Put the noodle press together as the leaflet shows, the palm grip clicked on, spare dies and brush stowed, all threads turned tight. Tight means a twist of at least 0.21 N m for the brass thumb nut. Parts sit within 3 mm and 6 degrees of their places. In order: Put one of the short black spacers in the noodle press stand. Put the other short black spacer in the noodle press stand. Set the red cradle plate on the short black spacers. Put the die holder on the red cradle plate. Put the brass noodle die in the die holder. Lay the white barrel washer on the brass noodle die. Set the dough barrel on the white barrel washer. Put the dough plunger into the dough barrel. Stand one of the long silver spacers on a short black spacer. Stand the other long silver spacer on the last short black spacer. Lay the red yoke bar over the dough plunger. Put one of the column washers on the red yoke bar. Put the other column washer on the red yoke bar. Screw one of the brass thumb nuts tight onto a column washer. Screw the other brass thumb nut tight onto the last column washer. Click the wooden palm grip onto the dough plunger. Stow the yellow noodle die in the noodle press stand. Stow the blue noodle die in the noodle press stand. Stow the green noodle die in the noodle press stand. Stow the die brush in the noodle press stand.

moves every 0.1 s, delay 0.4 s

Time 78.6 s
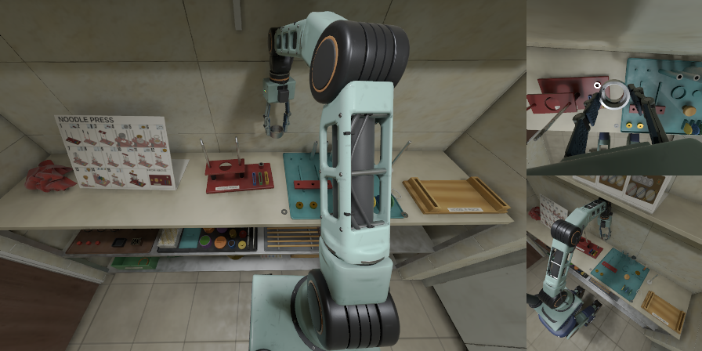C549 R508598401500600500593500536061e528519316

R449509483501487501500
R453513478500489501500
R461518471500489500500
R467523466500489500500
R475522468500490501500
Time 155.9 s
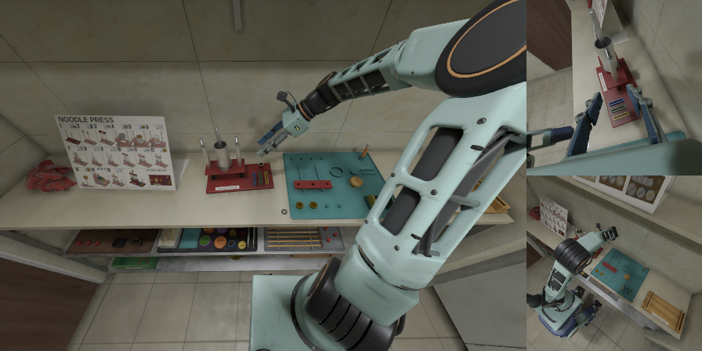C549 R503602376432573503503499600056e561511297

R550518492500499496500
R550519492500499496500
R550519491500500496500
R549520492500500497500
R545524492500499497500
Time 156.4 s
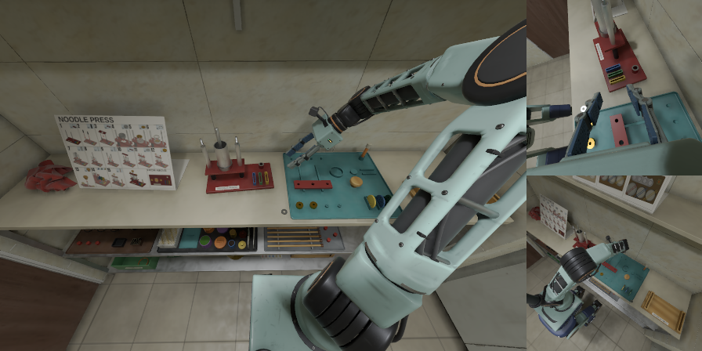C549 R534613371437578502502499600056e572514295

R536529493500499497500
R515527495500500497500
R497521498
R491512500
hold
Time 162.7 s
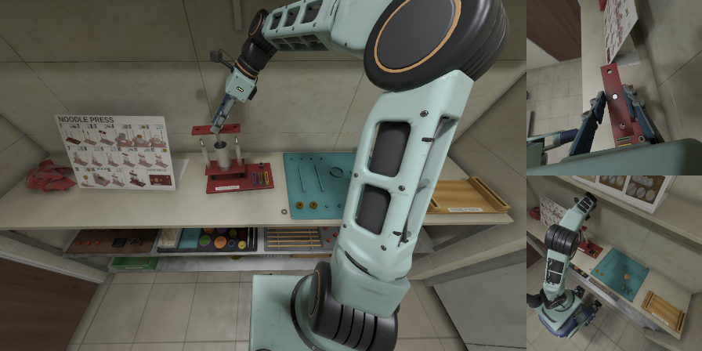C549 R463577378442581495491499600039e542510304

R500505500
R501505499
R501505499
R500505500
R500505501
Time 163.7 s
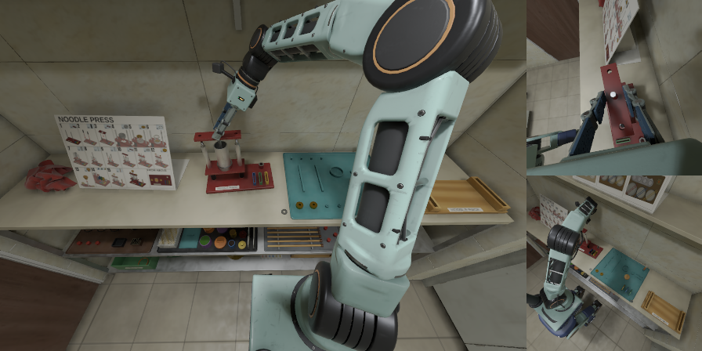C549 R463584378442581495491499600039e543511305

R500505500
R500505500
R501505500
R501505500
R500505500
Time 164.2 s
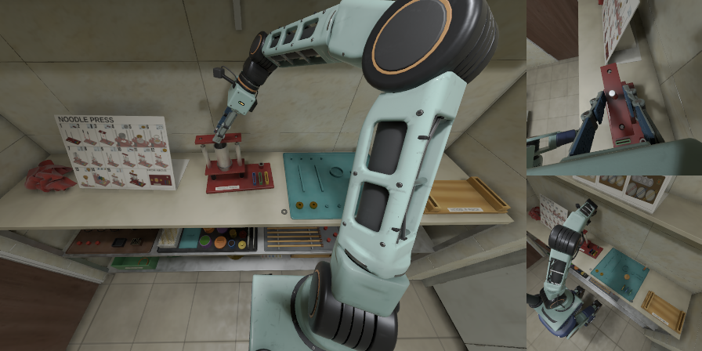C549 R463587378442581495491499600039e543511306

R500505500
R500505499
R500505499
R500505500
hold
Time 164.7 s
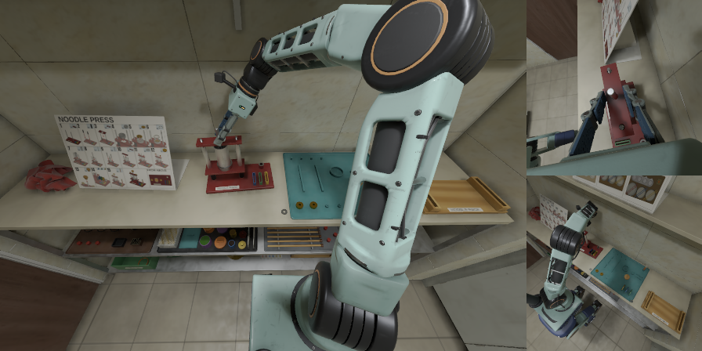C549 R463590378442581495491499600039e544512307

hold
hold
R500501500500500500511
hold
hold
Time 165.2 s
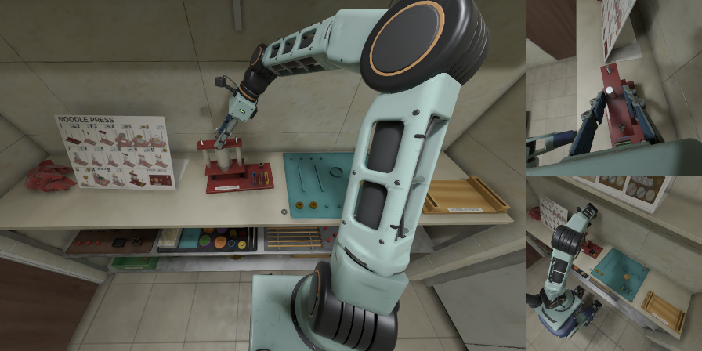C549 R463593378442581495491499600039e544512307

hold
R501498500
R506491501
R513484502500500499486
R522483506500501498500
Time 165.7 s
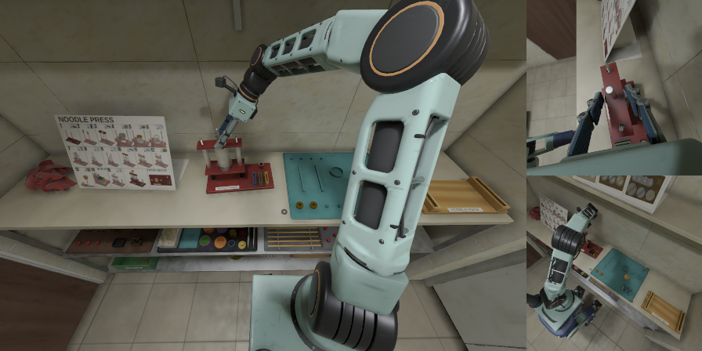C549 R463593378442581495491499600050e544512307

R530487509500502496500
R538493498500503493500
R542498484500504490500
R542500474500504489500
R541502471500504490500
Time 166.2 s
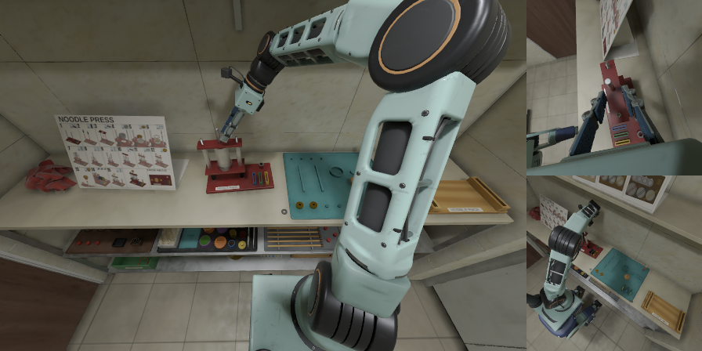C549 R472586380445583496492499600036e545510304

R539507469500504490500
R537513468500504489500
R534521469499504489500
R531527470499504489500
R528533473499504489500
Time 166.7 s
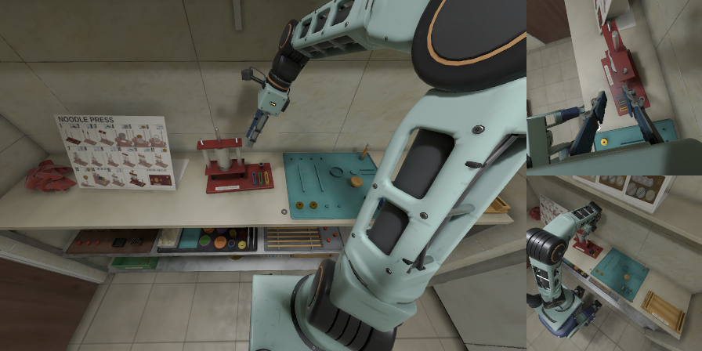C549 R495587367461592501501499600036e542501284

R523536474498504489500
R520539476498504489500
R518541477499504490500
R517541478499504490500
R517541479499504490500
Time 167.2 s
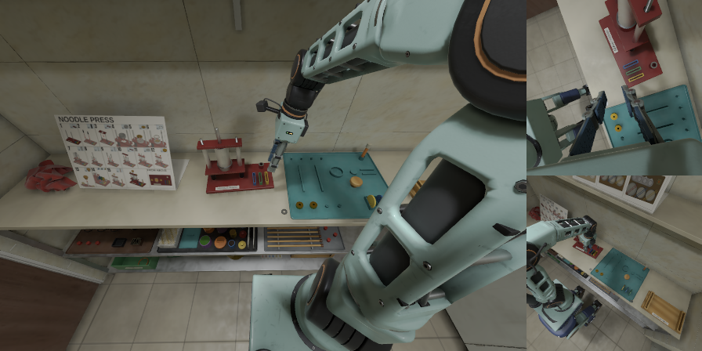C549 R510601353478597502508500600036e537498272

R514543482499504491500
R510542486500502494500
R506534492500501497500
R502524496
R500512500
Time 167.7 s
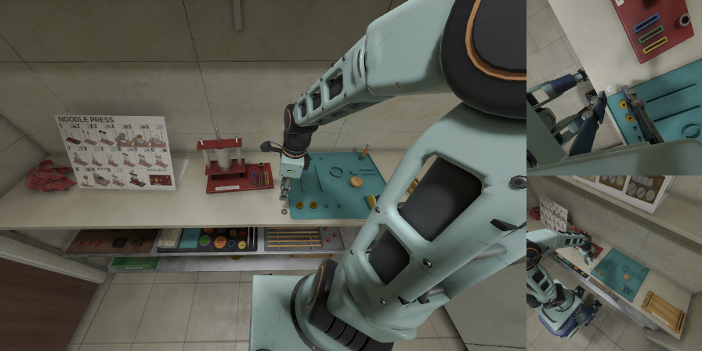C549 R519624340496600501516500599036e536498273

hold
R500499500
hold
R500501500
R500508499
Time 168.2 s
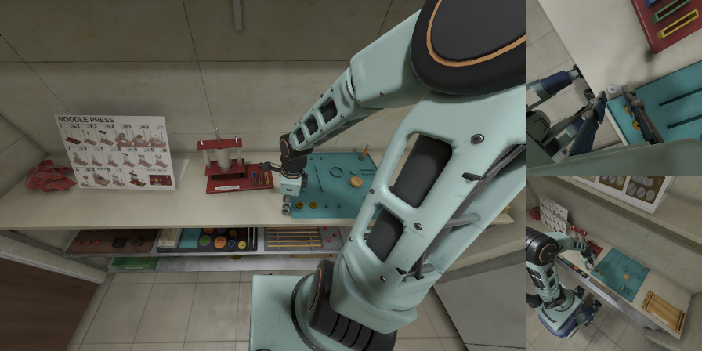C549 R521638337500600500518500598036e540501284

R499514497
R499515497
R500513498
R500510499
R500507500
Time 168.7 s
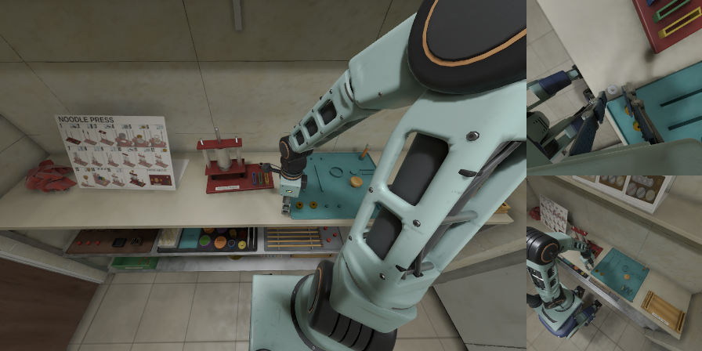C549 R521640337500600500518500598036e540501285

R500503500
R500502500500500500490
R500502500500500500490
R500502500500500500490
R500502500500500500490
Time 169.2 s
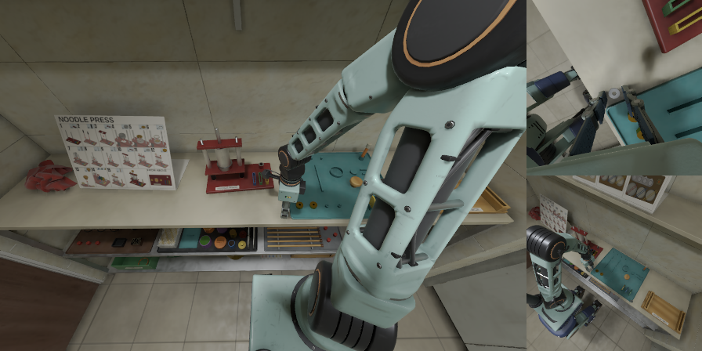C549 R521645336500600501518499598036e541503291

hold
hold
hold
R500501500500500500494
hold
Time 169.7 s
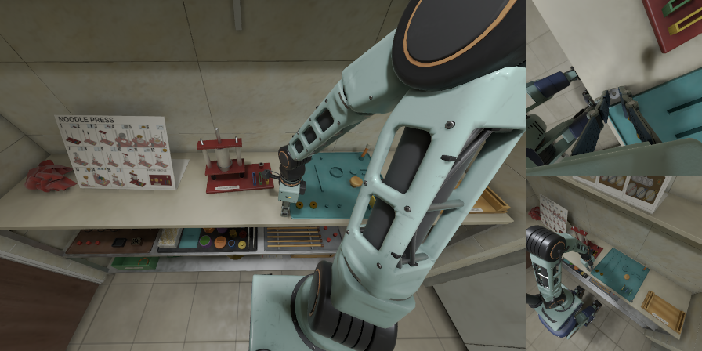C549 R521645336500600501518499598022e541503291

hold
R499492500
R497482501
R488475506500503500500
R477474511500506500500
R467472513500507500500
R461470512499508500500
R459469511499510500500
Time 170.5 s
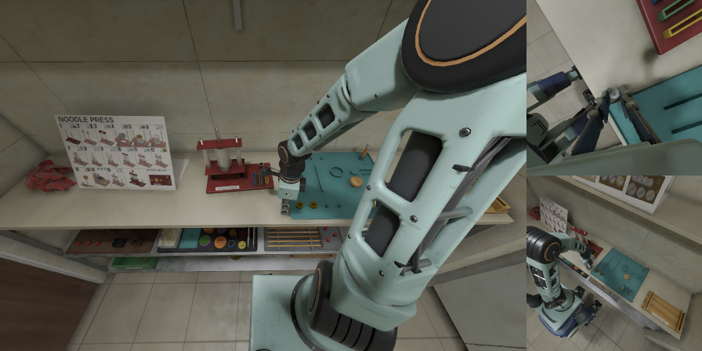C549 R519639337500600501520499598021e539501285

R458469510500512500500
R458469509500512501500
R459469509500511501500
R459470511500511500500
R459470512500511500500
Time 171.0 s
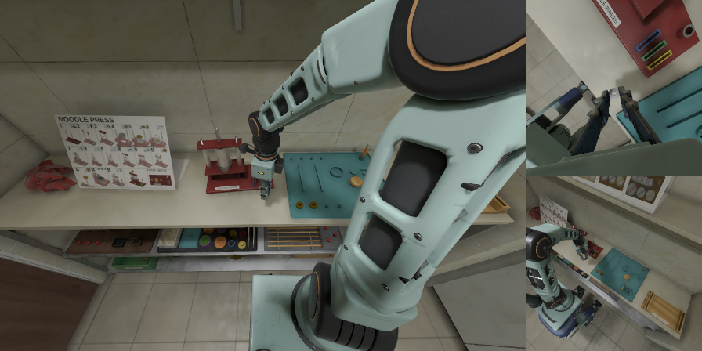C549 R498622344501600500537499593021e533500282

R460470515500511501500
R460471519500511501500
R462473523500511500500
R463474527500510500500e485516532
R465476531500510500500
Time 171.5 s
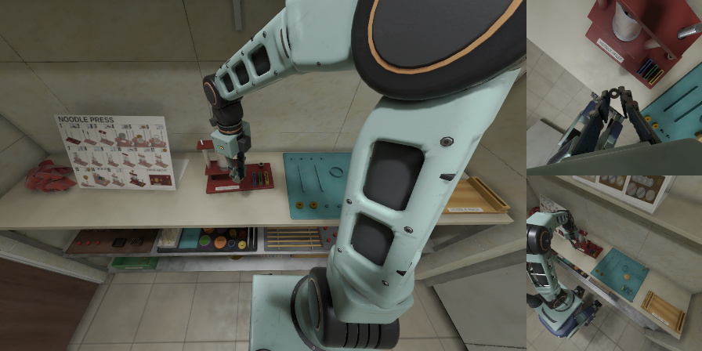C549 R475604350500600500556500583021e528502288

R466478534500511501500
R468480534500510501500
R472482533501509500500
R479491525501507500500
R488500515501504500500
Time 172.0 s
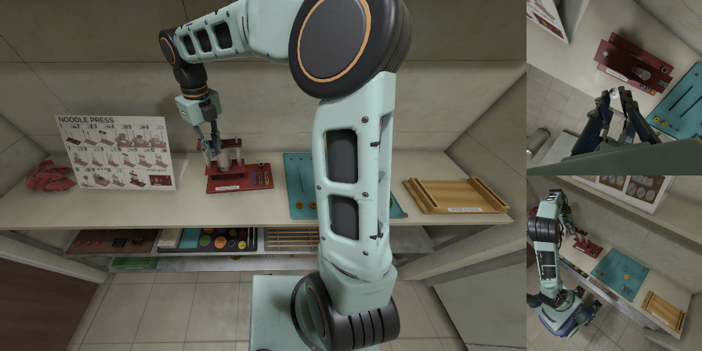C549 R457591363501600499570500571021e521509302

R496502507
R499501503
hold
hold
R500501500
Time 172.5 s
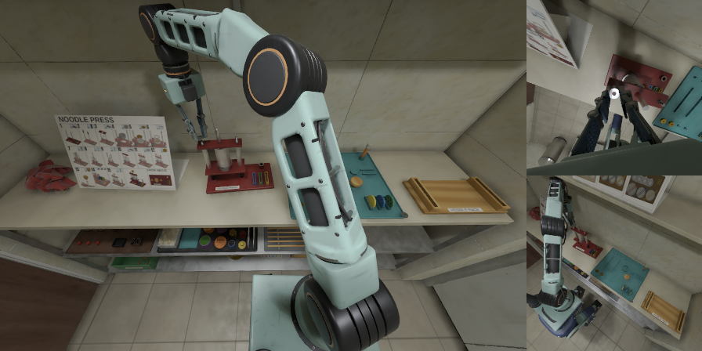C549 R446585376500600499579500562021e508522315

R500502500501500500500
R500504500501500501500
R500505500
R500505500
R500505500
R500505500
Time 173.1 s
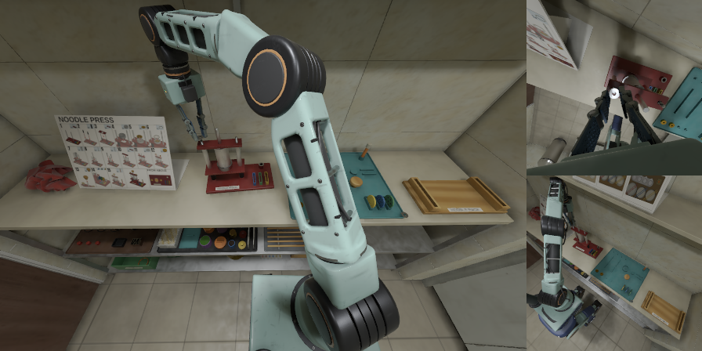C549 R446586376500600500579500562021e508522315

R500505500
R500505500
R500505500
R500505500
R500505500
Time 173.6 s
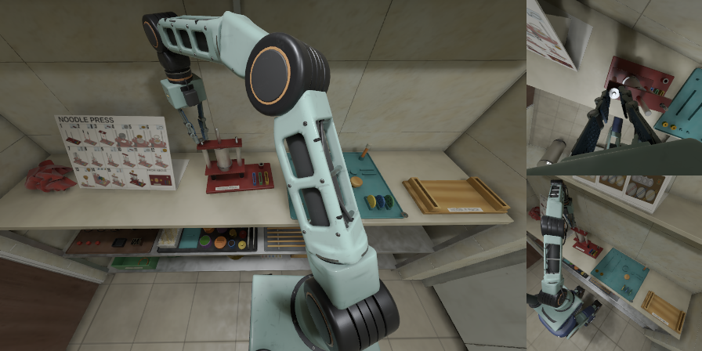C549 R446589376499600500579500562021e509522315

R500504500
R500503500
hold
hold
hold
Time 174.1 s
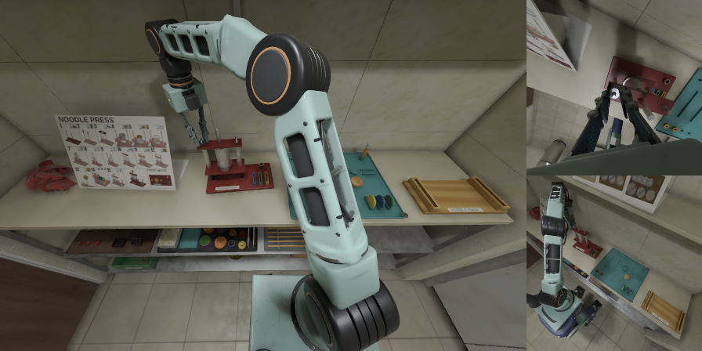C549 R446592376499600500579500562021e509522315

hold
R500499500500500500510
hold
R500500500
hold
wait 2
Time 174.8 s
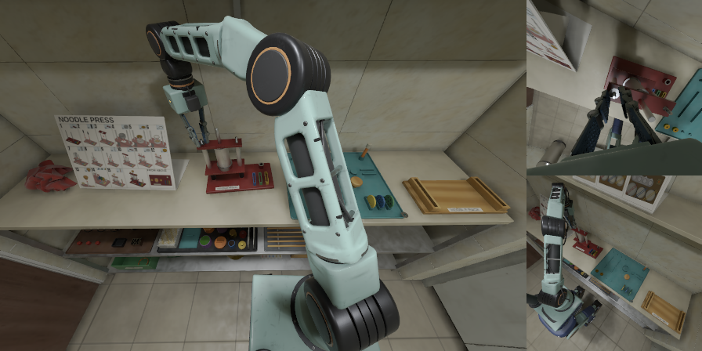C549 R446592376499600500579500562021e509522315

hold
hold
R500498500
R500488500
R502479502500500500505
R509482510500502500500
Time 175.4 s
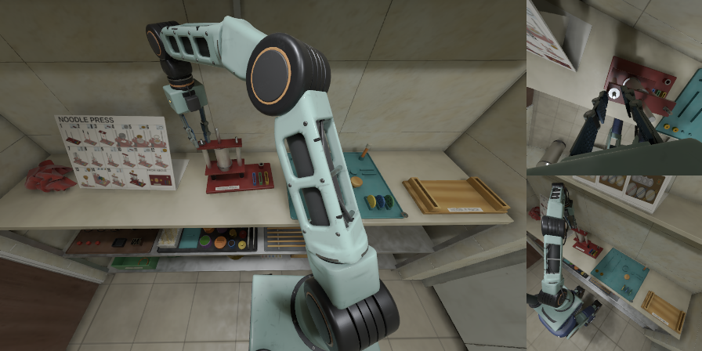C549 R446592376499600500579500562032e509522315

R518492520499505499500
R527507529499507499500
R532520533499508499500
R536525532499508499500
R539525528499508499500
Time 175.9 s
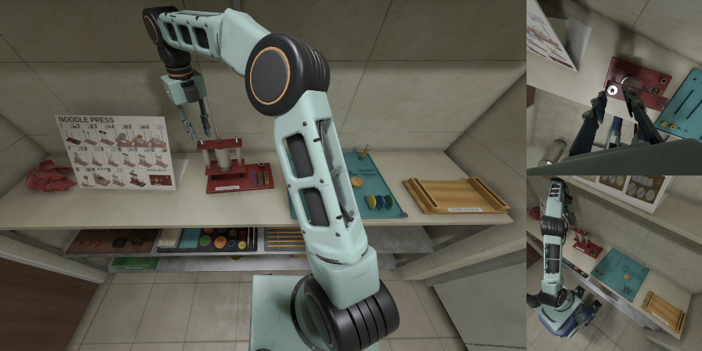C549 R449585379500600500580500560037e509523316

R543522519499508500500
R547520512499508500500
R550518506499509499500e530491498
R551517501499509499500e530490496
R551514497499509499500
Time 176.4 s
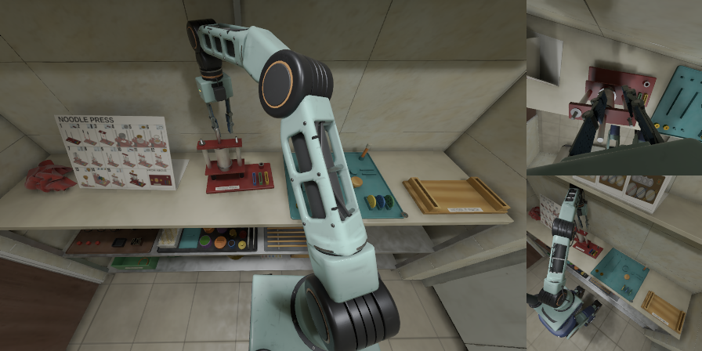C549 R466595394501600498587500548037e514528323

R552513494499509500500
R553513492498509500500
R552512490498509499500
R551512489498508499500
R552511489498508500500
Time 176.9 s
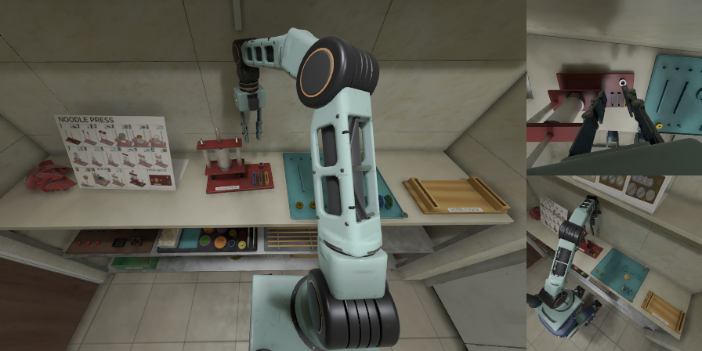C549 R496605396501600495595501531037e532522320

R552512490499508500500
R551512489499508499500
R551512489498508499500
R551511489498508499500
R551511488498508499500
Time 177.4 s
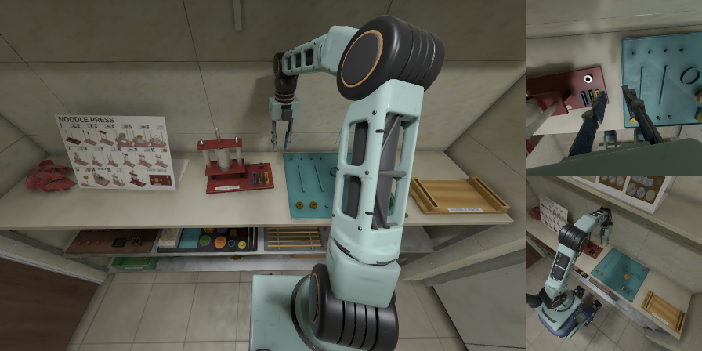C549 R522612391500600492599501517037e542518315

R551511487498508500500e521501494
R551511486498508500500e522502494
R550509484499508499500
R549508482499509499500
R549507480498509499500
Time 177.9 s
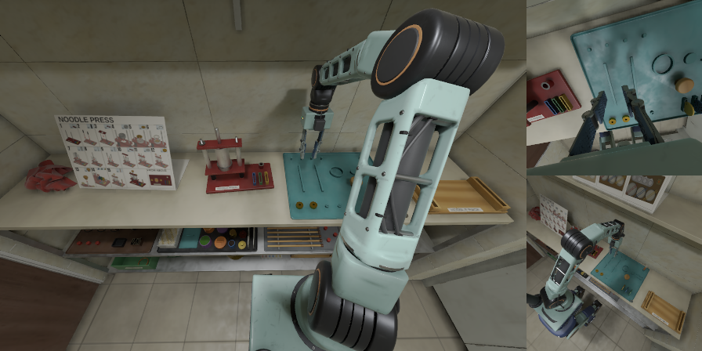C549 R551618384499599490600501502037e552516310

R549507478498508500500
R548505476499508500500
R548504474499508500500
R545503473498508500500
R545502470498508500500
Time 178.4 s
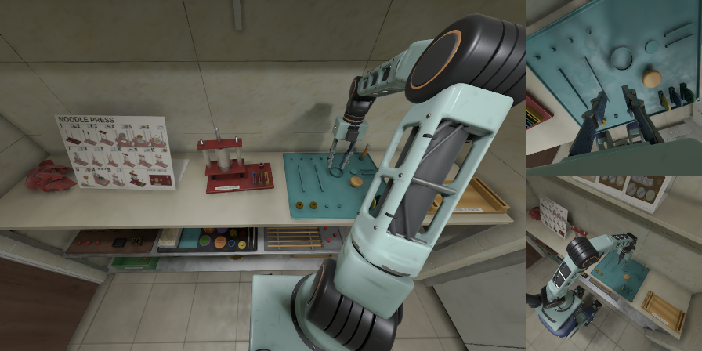C549 R578624375498599487599500485037e562517307

R544501469499508500500
R544500468499508500500
R543500468498508500500
R542500468498508500500
R542502467498508500500e520506488
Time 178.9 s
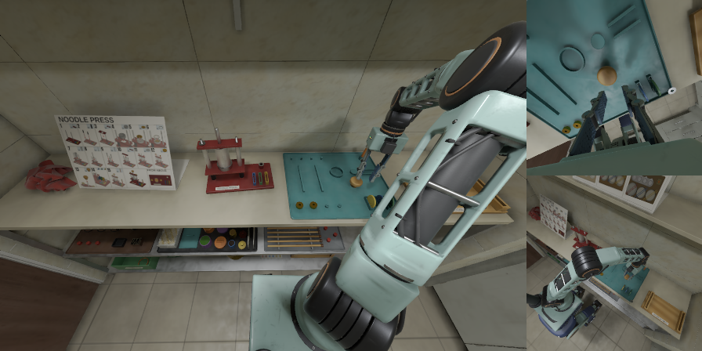C549 R607626358494599485595501469037e573517299

R539508468499508500500
R534515470499507500500
R519520480
R504521491
R498513497
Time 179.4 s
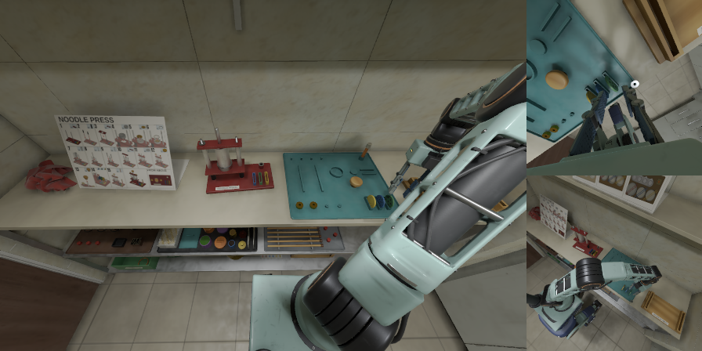C549 R628626341491598483589501455037e581519294

hold
R500500501
hold
hold
hold
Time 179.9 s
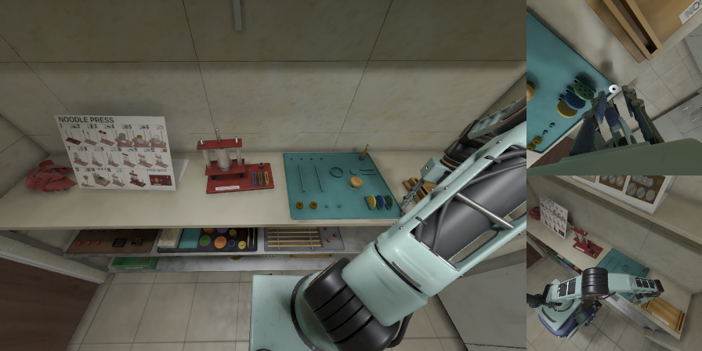C549 R637635331490598483586501450037e587523293

R499507499
R498514497
R498516497
R498513497
R499509498
R499506499
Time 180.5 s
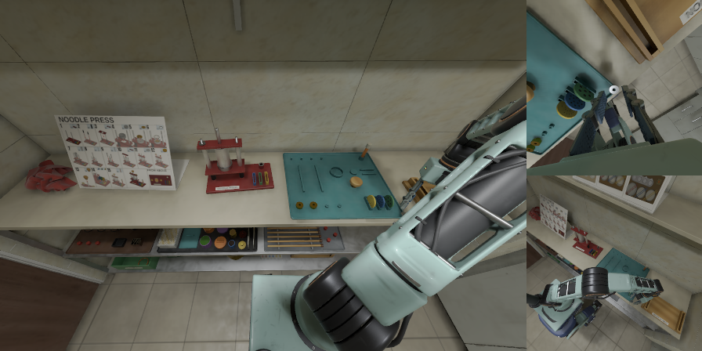C549 R637637331490598483587500450037e588524293

hold
R500501500
R500500500499500500480
hold
hold
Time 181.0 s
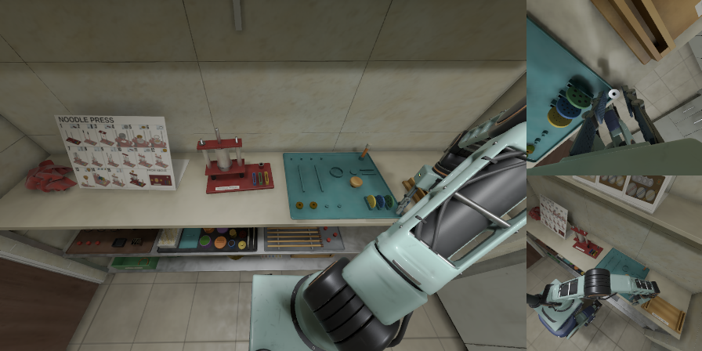C549 R636643330490598483587500450037e588525294

hold
hold
hold
R500500500501500500494
hold
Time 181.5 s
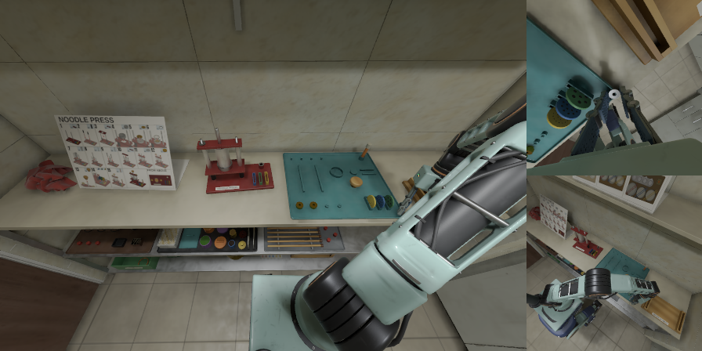C549 R636643330490598482587500450022e589525294

hold
R499491500
R495481500
R482478500500498500500
R467481501499495500500
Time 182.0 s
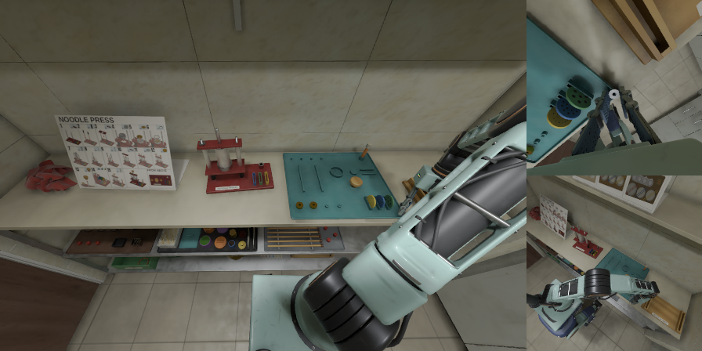C549 R636643330490598483587500450021e589525294

R457483502499493500500
R451483502499493501500
R450483502499493501500
R450483503500493501500
R449484504500494501500
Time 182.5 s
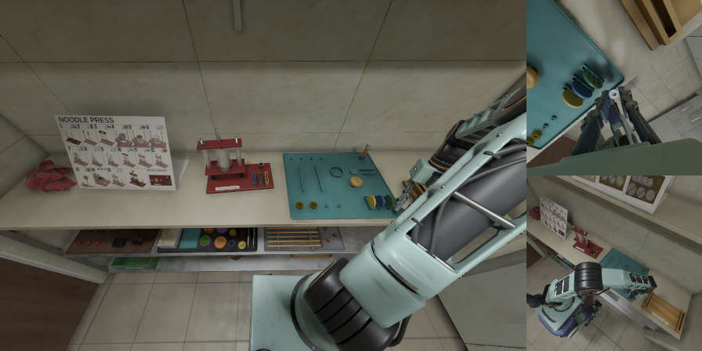C549 R623633331492598482590499456021e578515290

R449484506499494501500
R449483508499493501500
R450483509499493501500
R451484510500493501500
R451484511500493501500
